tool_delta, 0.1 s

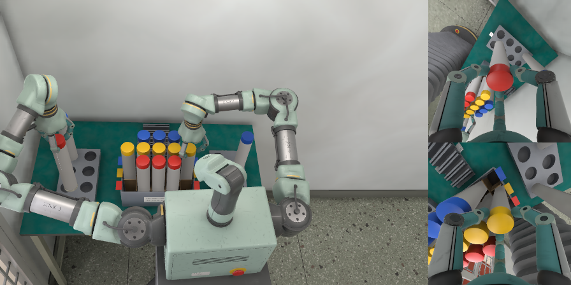R 59 1227 868, 0 100 0, 52 0 -86, 45, tips 0 -29 146, 27 16 146, -27 16 146. L -366 1090 765, 0 100 0, -95 0 32, 41, tips 0 29 146, 24 -14 146, -25 -15 146. Base. Camera 2264, 10 80 59, 99 -12 0

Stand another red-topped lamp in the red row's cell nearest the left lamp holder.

R501500492500500500504t500498500i502501500m499502500 L462424499500500500485t500479492i474514486m526515487 B500500500
